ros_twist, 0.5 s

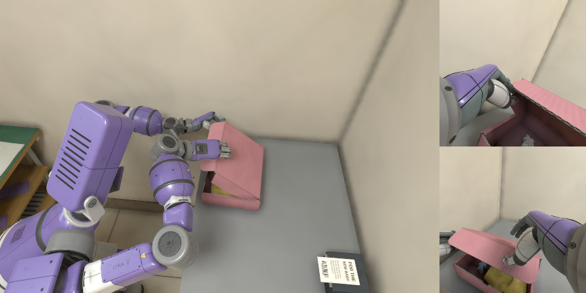R 505 243 215, 29 47 -83, 95 -9 28, 54, tips 15 12 124, 21 81 125, 4 82 125, -12 82 122. L 553 420 144, 85 -39 -35, -51 -75 -41, 0, tips 17 -40 124, 21 -58 127, 4 -50 123, -12 -48 121. Base. Camera 480 -444 1002, 4 67 -74, 100 -5 1

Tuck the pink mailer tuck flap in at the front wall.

right_twist: {linear: {x: 0.003, y: 0.011, z: -0.012}, angular: {x: 0.00, y: 0.00, z: 0.00}}
right_gripper: {position: 0.055}
right_thumb: {thumb_x: 0.000, thumb_y: 0.000, thumb_z: 0.000}
right_index: {index_x: 0.000, index_y: 0.000, index_z: 0.000}
right_middle: {middle_x: 0.000, middle_y: 0.000, middle_z: 0.000}
right_ring: {ring_x: 0.000, ring_y: 0.000, ring_z: 0.000}
left_twist: {linear: {x: 0.000, y: 0.000, z: 0.000}, angular: {x: 0.00, y: 0.00, z: 0.00}}
left_gripper: {position: 0.000}
left_thumb: {thumb_x: 0.011, thumb_y: 0.020, thumb_z: 0.007}
left_index: {index_x: 0.001, index_y: -0.025, index_z: 0.009}
left_middle: {middle_x: 0.000, middle_y: -0.003, middle_z: 0.000}
left_ring: {ring_x: 0.000, ring_y: 0.000, ring_z: 0.000}
cmd_vel: {linear: {x: 0.000, y: 0.000}, angular: {z: 0.000}}
